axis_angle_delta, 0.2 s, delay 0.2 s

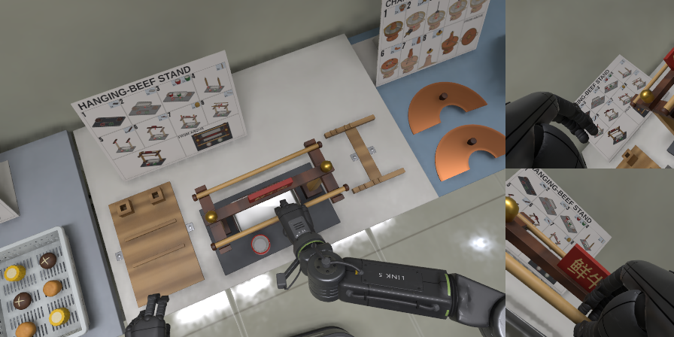R 654 68 259, 27 4 -96, 95 12 28, 7, tips 12 32 105, 17 51 106, 3 52 106, -8 34 56, -18 33 50. L 522 341 371, 34 -3 -94, -94 8 -34, 40, tips 12 -13 104, 20 -65 105, 5 -66 105, -8 -33 56, -18 -33 50. Base. Camera 560 164 1047, 28 -7 -96, -25 -97 0

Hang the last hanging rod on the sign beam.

right position: 0.0 0.0 -1.2; gripper: 0.0; thumb: 0.0 1.9 -0.8; index: 0.0 -0.8 -0.3; middle: 0.1 -0.7 -0.2; ring: 0.0 0.0 0.0; little: 0.0 0.0 0.0
left position: 0.0 0.0 0.0; rotation: 0.05 1.00 -0.04 0.1; gripper: 4.0; thumb: 0.1 0.1 0.0; index: 0.0 0.0 0.0; middle: 0.0 0.0 0.0; ring: 0.0 0.0 0.0; little: 0.0 0.0 0.0
base: 0.0 0.0 0.0
